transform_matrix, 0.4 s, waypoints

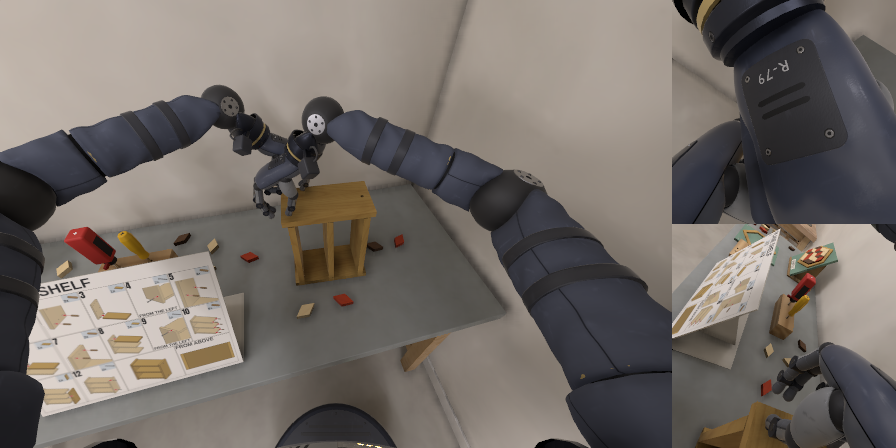R 516 125 300, 0 0 -100, 1 100 0, 21, tips 16 29 124, 24 65 125, 6 65 125, -10 40 66, -22 39 59. L 606 103 301, 0 0 -100, -33 94 0, 21, tips 15 -28 124, 24 -64 125, 7 -65 125, -10 -40 66, -22 -39 60. Base. Head 0 47. Camera 130 1 672, 68 0 -73, 0 -100 0
right matrix: -1.000 0.006 0.000 0.516 0.006 1.000 0.000 0.125 0.000 0.000 -1.000 0.300; gripper: 0.021; thumb: 0.016 0.029 0.124; index: 0.024 0.065 0.125; middle: 0.006 0.065 0.125; ring: -0.010 0.040 0.066; little: -0.022 0.039 0.059
left matrix: -0.943 -0.332 0.004 0.606 -0.332 0.943 -0.001 0.103 -0.003 -0.002 -1.000 0.301; gripper: 0.021; thumb: 0.015 -0.028 0.124; index: 0.024 -0.064 0.125; middle: 0.007 -0.065 0.125; ring: -0.010 -0.040 0.066; little: -0.022 -0.039 0.060
base: 0.000 0.000 0.000
head: 0.000 0.821

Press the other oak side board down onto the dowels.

right matrix: -1.000 0.006 0.000 0.517 0.006 1.000 0.000 0.125 0.000 0.000 -1.000 0.287; thumb: 0.015 0.029 0.124; middle: 0.006 0.065 0.126; little: -0.021 0.040 0.058
left matrix: -0.943 -0.332 0.003 0.608 -0.332 0.943 -0.001 0.103 -0.003 -0.002 -1.000 0.286; thumb: 0.016 -0.029 0.125; index: 0.024 -0.065 0.125; ring: -0.010 -0.040 0.065; little: -0.021 -0.039 0.060
